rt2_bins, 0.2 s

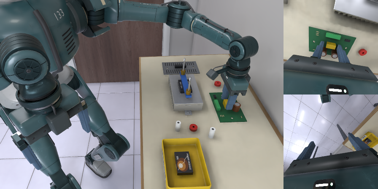R 391 -144 946, 0 0 -100, 0 100 0, 110. L 543 377 788, 0 0 -100, -68 73 0, 43. Base. Camera 710 -232 1325, -52 54 -66, 74 67 -3

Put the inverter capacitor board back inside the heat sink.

0 128 128 128 128 128 128 0 128 128 122 128 128 128 156 128 128 128
